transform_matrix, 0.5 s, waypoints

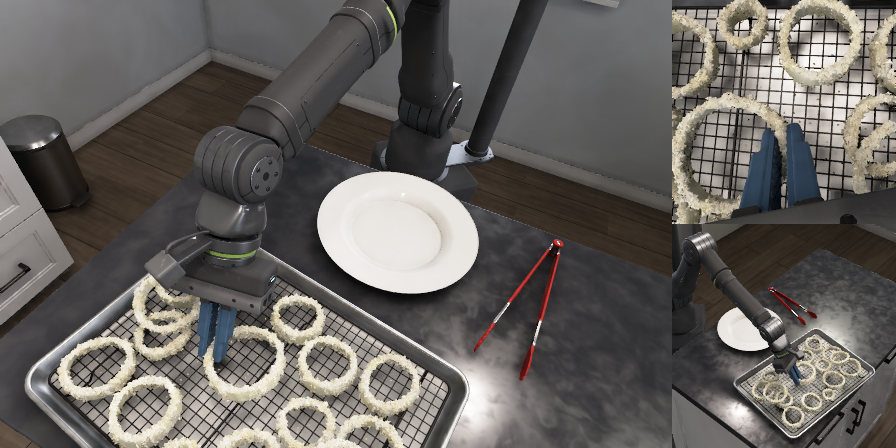R 565 465 61, 29 41 -86, 82 -58 0, 7. Camera 544 736 559, -28 -62 -73, -94 33 8
matrix: 0.500 0.816 0.290 0.565 0.706 -0.578 0.410 0.465 0.502 0.000 -0.865 0.061; gripper: 0.007

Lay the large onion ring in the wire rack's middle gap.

matrix: 0.500 0.816 0.290 0.565 0.706 -0.578 0.410 0.465 0.502 0.000 -0.865 0.040; gripper: 0.008
